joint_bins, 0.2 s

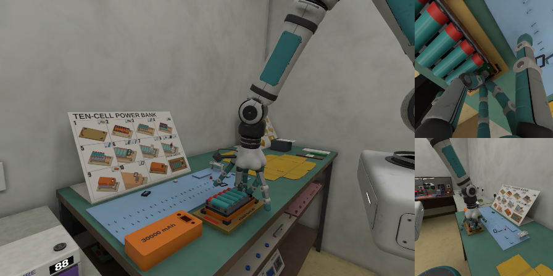R joints 5 19 135 -12 23 105, 442 -51 40, 7 -9 -99, -16 -98 8, 6, tips 0 -11 147, 94 -30 144, 7 8 148, -7 9 148, -90 -29 145. Torso joints 647. Base. Camera 221 526 305, 53 -83 -16, -84 -54 3

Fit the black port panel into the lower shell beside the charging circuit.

128 128 128 128 128 128 24 128 124 128 132 126 125 130 131 128 126 130 127 122 126 124 128 128 128 128
